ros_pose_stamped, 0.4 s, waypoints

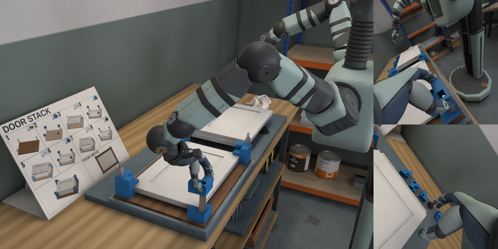R 515 -376 222, 1 0 -100, 99 11 1, 62, tips 12 2 105, 20 77 105, 5 77 105, -8 34 55. L 351 389 153, -40 -2 -91, -2 100 -1, 46, tips 13 -8 104, 20 -67 106, 5 -67 105, -8 -36 47. Base. Camera 20 1209 716, 39 -83 -41, -90 -44 3
right_pose: {position: {x: 0.5149, y: -0.3756, z: 0.2216}, orientation: {x: 0.669, y: 0.744, z: 0.004, w: 0.002}}
right_gripper: {position: 0.0621}
right_thumb: {thumb_x: 0.0124, thumb_y: 0.0019, thumb_z: 0.1045}
right_index: {index_x: 0.0203, index_y: 0.0766, index_z: 0.1051}
right_middle: {middle_x: 0.0055, middle_y: 0.0767, middle_z: 0.1052}
right_ring: {ring_x: -0.0085, ring_y: 0.0339, ring_z: 0.0551}
left_pose: {position: {x: 0.3507, y: 0.3887, z: 0.1528}, orientation: {x: 0.008, y: -0.978, z: 0.009, w: 0.207}}
left_gripper: {position: 0.0465}
left_thumb: {thumb_x: 0.0126, thumb_y: -0.0083, thumb_z: 0.1044}
left_index: {index_x: 0.0203, index_y: -0.0673, index_z: 0.1056}
left_middle: {middle_x: 0.0053, middle_y: -0.0674, middle_z: 0.1055}
left_ring: {ring_x: -0.0082, ring_y: -0.0359, ring_z: 0.0470}
base: {forward: 0.0000, left: 0.0000, turn_left: 0.000}

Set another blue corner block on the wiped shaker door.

right_pose: {position: {x: 0.5147, y: -0.3756, z: 0.2216}, orientation: {x: 0.669, y: 0.744, z: 0.004, w: 0.002}}
right_gripper: {position: 0.0619}
right_thumb: {thumb_x: 0.0123, thumb_y: 0.0022, thumb_z: 0.1045}
right_index: {index_x: 0.0203, index_y: 0.0768, index_z: 0.1051}
right_middle: {middle_x: 0.0054, middle_y: 0.0772, middle_z: 0.1052}
right_ring: {ring_x: -0.0085, ring_y: 0.0338, ring_z: 0.0550}
left_pose: {position: {x: 0.3507, y: 0.3887, z: 0.1448}, orientation: {x: 0.007, y: -0.979, z: 0.009, w: 0.205}}
left_gripper: {position: 0.0319}
left_thumb: {thumb_x: 0.0152, thumb_y: -0.0337, thumb_z: 0.1003}
left_index: {index_x: 0.0186, index_y: -0.0556, index_z: 0.1036}
left_middle: {middle_x: 0.0043, middle_y: -0.0559, middle_z: 0.1025}
left_ring: {ring_x: -0.0082, ring_y: -0.0354, ring_z: 0.0473}
base: {forward: 0.0001, left: -0.0002, turn_left: 0.001}
